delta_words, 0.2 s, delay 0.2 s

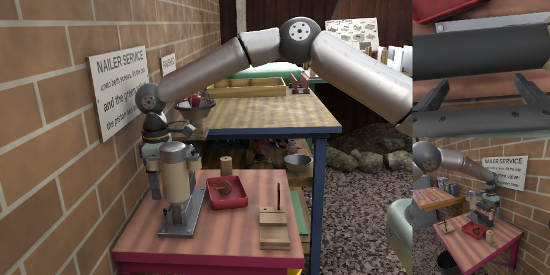R -137 381 781, 2 100 -1, -13 0 -99, 110. Camera 441, -2 32 95, 100 6 0

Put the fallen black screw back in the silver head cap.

R right 1 down 9 near 3 tipaway 0
